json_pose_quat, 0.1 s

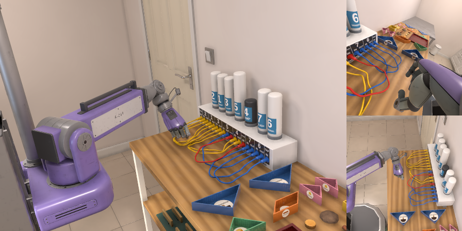R 530 158 146, 28 10 -95, -3 -99 -11, 20, tips 17 21 105, 17 75 105, 6 36 86, -8 31 78, -19 32 70. Base. Camera -22 -987 767, 38 84 -38, 89 -45 -11
{"arm": {"position": [0.530, 0.158, 0.146], "rotation": [0.053, -0.988, 0.021, -0.140], "gripper": 0.020, "thumb": [0.017, 0.021, 0.105], "index": [0.017, 0.075, 0.105], "middle": [0.006, 0.036, 0.086], "ring": [-0.008, 0.031, 0.078], "little": [-0.019, 0.032, 0.070]}, "base": [0.000, 0.000, 0.000]}

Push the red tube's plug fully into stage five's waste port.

{"arm": {"position": [0.529, 0.163, 0.152], "rotation": [0.050, -0.989, 0.024, -0.140], "middle": [0.007, 0.036, 0.086], "little": [-0.018, 0.032, 0.070]}}
